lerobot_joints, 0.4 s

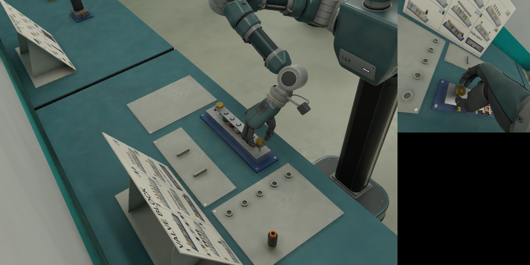R joints 112 24 -120 127 -120 79 -57, 453 -20 894, -1 0 -100, 97 -25 0, 32, tips 15 23 124, 24 71 125, 6 70 125, -10 41 66, -22 40 59. Torso joints 630. Base. Camera 957 577 1733, -31 -63 -71, -84 54 -11
{"j1.pos": 112.1, "j2.pos": 24.1, "j3.pos": -120.4, "j4.pos": 127.0, "j5.pos": -120.0, "j6.pos": 79.1, "j7.pos": -57.3, "grip.pos": 34, "thumb_x.pos": 14.9, "thumb_y.pos": 23.1, "thumb_z.pos": 124.0, "index_x.pos": 23.8, "index_y.pos": 70.5, "index_z.pos": 125.1, "middle_x.pos": 6.3, "middle_y.pos": 70.1, "middle_z.pos": 125.0, "ring_x.pos": -10.0, "ring_y.pos": 40.6, "ring_z.pos": 66.1, "little_x.pos": -21.6, "little_y.pos": 39.6, "little_z.pos": 59.4, "t1.pos": 630.2, "forward.pos": 0.0, "left.pos": 0.0, "turn_left.pos": 0.0}

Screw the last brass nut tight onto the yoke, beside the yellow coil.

{"j1.pos": 111.9, "j2.pos": 24.4, "j3.pos": -120.6, "j4.pos": 126.9, "j5.pos": -120.3, "j6.pos": 79.0, "j7.pos": -57.1, "grip.pos": 25, "thumb_x.pos": 14.9, "thumb_y.pos": 27.1, "thumb_z.pos": 124.0, "index_x.pos": 23.8, "index_y.pos": 66.5, "index_z.pos": 125.1, "middle_x.pos": 6.3, "middle_y.pos": 66.1, "middle_z.pos": 125.0, "ring_x.pos": -10.0, "ring_y.pos": 40.5, "ring_z.pos": 65.4, "little_x.pos": -21.4, "little_y.pos": 39.6, "little_z.pos": 59.4, "t1.pos": 630.2, "forward.pos": 0.0, "left.pos": 0.0, "turn_left.pos": 0.0}
